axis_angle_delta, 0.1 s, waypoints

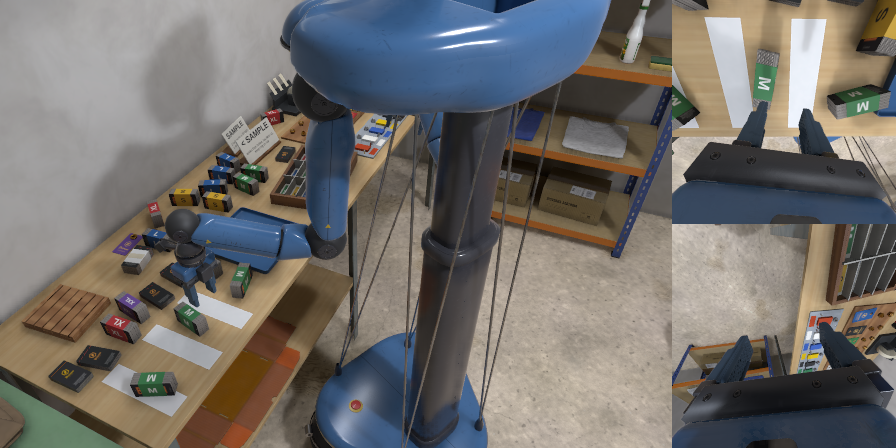R 396 -331 217, 30 -11 -95, 78 60 18, 94. L 263 483 102, 2 -1 -100, 26 -96 1, 45. Base. Camera -653 747 1040, 62 -46 -63, -62 -78 -3

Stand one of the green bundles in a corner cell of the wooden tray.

right position: 0.0 0.0 0.0; rotation: -0.97 0.10 -0.23 0.1
left position: -3.4 6.1 0.1; rotation: 0.02 0.06 1.00 16.5
base: 0.0 0.0 0.0
